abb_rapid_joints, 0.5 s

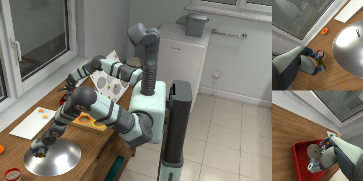R joints 105 22 5 61 34 -9 24, 602 -478 43, 0 0 -100, 46 -89 0, 30, tips 14 11 92, 13 70 92, 5 38 53, -9 37 47. L joints 141 19 18 118 22 13 -11, 518 197 157, -1 1 -100, -100 3 1, 20, tips 13 -22 104, 20 -54 106, 5 -55 106, -9 -36 47. Torso joints 687. Base. Camera 42 1144 1131, 5 -86 -51, -99 -10 7
T_ROB_R: MoveAbsJ [104.8,21.9,5.3,60.6,33.6,-9.5,23.8], vmax, fine, tool0;
T_ROB_R: g_MoveTo 30.4;
T_ROB_R: Set_thumb [13.6,11.3,92.4];
T_ROB_R: Set_index [13.1,70.4,92.1];
T_ROB_R: Set_middle [5.1,38.3,52.8];
T_ROB_R: Set_ring [-8.8,36.8,46.7];
T_ROB_L: MoveAbsJ [140.6,19.1,17.8,118.2,21.8,13.0,-10.8], vmax, fine, tool0;
T_ROB_L: g_MoveTo 20.1;
T_ROB_L: Set_thumb [12.8,-21.6,104.1];
T_ROB_L: Set_index [20.4,-53.7,106.0];
T_ROB_L: Set_middle [5.3,-55.0,105.5];
T_ROB_L: Set_ring [-8.6,-36.5,47.2];
Set_torso [686.9];
Set_base [0.0,0.0,0.0];

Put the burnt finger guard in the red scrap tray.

T_ROB_R: MoveAbsJ [97.8,21.3,6.1,55.2,31.8,-9.0,25.2], vmax, fine, tool0;
T_ROB_R: g_MoveTo 15.3;
T_ROB_R: Set_thumb [12.6,26.3,87.3];
T_ROB_R: Set_index [15.5,52.7,86.6];
T_ROB_R: Set_middle [5.1,37.8,53.1];
T_ROB_R: Set_ring [-8.8,36.8,46.6];
T_ROB_L: g_MoveTo 5.4;
T_ROB_L: Set_thumb [14.3,-31.9,101.9];
T_ROB_L: Set_index [19.1,-47.4,103.8];
T_ROB_L: Set_middle [5.4,-50.8,104.1];
T_ROB_L: Set_ring [-8.6,-36.6,47.2];
